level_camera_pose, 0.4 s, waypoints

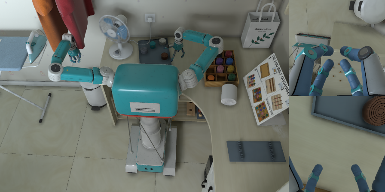R 150 1520 1482, -11 99 -4, 42 8 90, 126, tips 0 -105 99, 104 0 100, 0 47 123, -47 0 124. L -606 1422 1375, -1 100 -1, -73 0 68, 20, tips 0 17 123, 17 0 123, 0 -17 123, -17 0 123. Base. Camera 1621, -6 81 58, 100 7 0
R537880620489599496542508590126t500500500i500500500m500500500r500500500 L348856594499600499427500568020t500500500i500500500m500500500r500500500 B500500500

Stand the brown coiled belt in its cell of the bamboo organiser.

R518880625490599493514508599126i501500499 Lr501500500
